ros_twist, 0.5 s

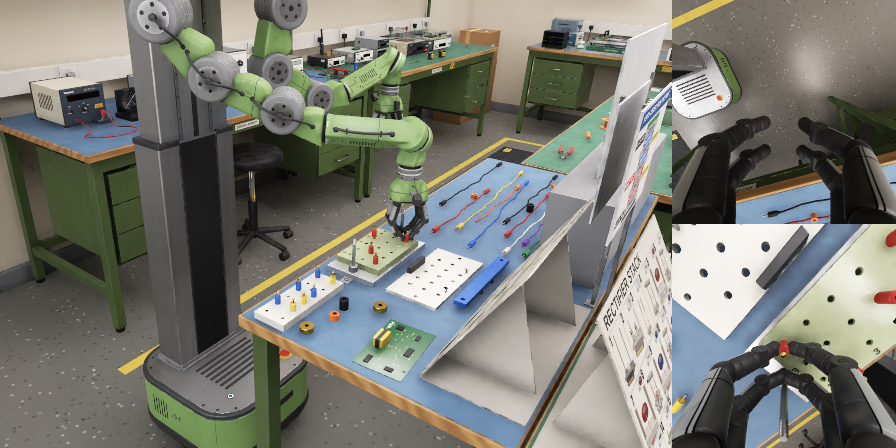R 561 113 847, 1 0 -100, -71 -70 -1, 5, tips 19 -10 146, 18 11 145, -18 5 143, -18 -5 143. L 219 580 921, 0 0 -100, 36 93 0, 30, tips 18 23 146, 18 -23 147, -18 -23 147, -18 23 147. Base. Camera 1146 -1034 1472, -52 74 -43, 81 58 3

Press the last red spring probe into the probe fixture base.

right_twist: {linear: {x: 0.001, y: 0.001, z: 0.042}, angular: {x: 0.00, y: 0.00, z: 0.00}}
right_gripper: {position: 0.010}
right_thumb: {thumb_x: 0.000, thumb_y: -0.049, thumb_z: 0.025}
right_index: {index_x: 0.000, index_y: 0.067, index_z: 0.037}
right_middle: {middle_x: 0.000, middle_y: 0.054, middle_z: 0.032}
right_ring: {ring_x: 0.000, ring_y: -0.054, ring_z: 0.032}
left_twist: {linear: {x: 0.001, y: 0.000, z: 0.000}, angular: {x: 0.00, y: 0.00, z: 0.00}}
left_gripper: {position: 0.030}
left_thumb: {thumb_x: 0.000, thumb_y: 0.000, thumb_z: 0.000}
left_index: {index_x: 0.000, index_y: 0.000, index_z: 0.000}
left_middle: {middle_x: 0.000, middle_y: 0.000, middle_z: 0.000}
left_ring: {ring_x: 0.000, ring_y: 0.000, ring_z: 0.000}
cmd_vel: {linear: {x: 0.000, y: 0.000}, angular: {z: 0.000}}
